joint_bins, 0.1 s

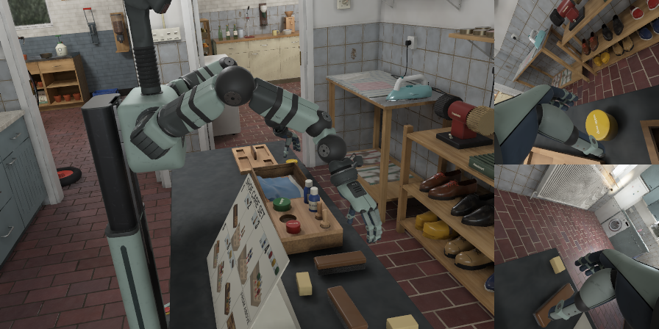R joints 129 28 12 80 52 -7 18, 563 -469 199, 0 0 -100, 40 -92 0, 76, tips 13 -5 105, 18 84 105, 3 84 105, -11 84 102. L joints 111 39 35 93 49 23 2, 556 360 80, 0 0 -100, -77 -64 0, 78, tips 12 6 105, 18 -84 106, 4 -85 105, -11 -85 103. Torso joints 768. Base. Camera 251 -1259 728, 6 92 -39, 99 -10 -8

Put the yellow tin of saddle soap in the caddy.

128 128 128 128 128 128 128 241 128 128 128 128 128 128 128 128 128 128 128 128 124 127 127 125 125 129 128 245 128 128 128 128 128 128 128 128 128 128 128 128 128 128 128 128
